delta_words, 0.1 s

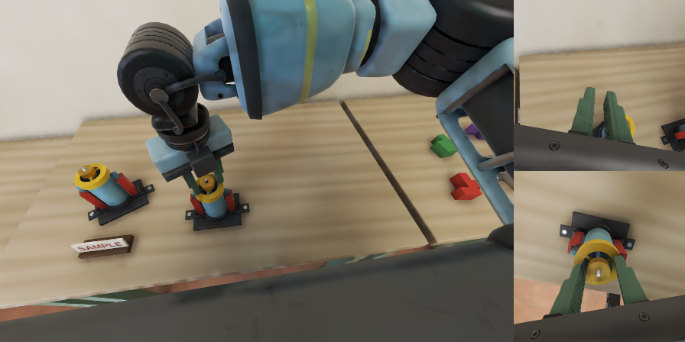R -94 309 201, 1 100 0, 84 -1 54, 37. L -418 189 234, 24 56 80, 96 0 -29, 13. Base. Head -8 54. Camera 446, 0 81 59, 100 0 0

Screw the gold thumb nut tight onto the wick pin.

R left 1 ccw 30 L right 0 B500500500 E500500
